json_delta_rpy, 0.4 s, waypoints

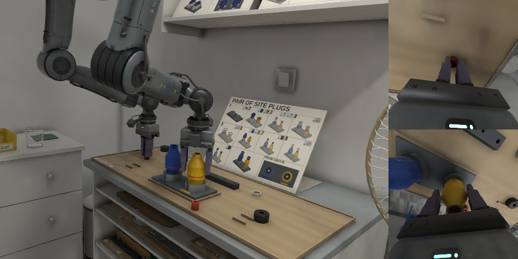R 268 -111 86, 0 0 -100, 58 -82 0, 63. L 344 252 35, 0 0 -100, -1 100 0, 17. Base. Camera -390 -792 398, 67 71 -20, 73 -68 6

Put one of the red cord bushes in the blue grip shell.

{"right": {"position": {"x": 0.7, "y": -0.6, "z": 40.7}, "rotation": {"roll": 0.0, "pitch": -0.1, "yaw": 0.8}}, "left": {"position": {"x": -8.4, "y": -27.1, "z": 28.3}, "rotation": {"roll": 0.0, "pitch": -0.8, "yaw": -0.7}, "grip": 0.00}, "base": {"forward": 0.0, "left": -0.1, "turn_left": 0.0}}
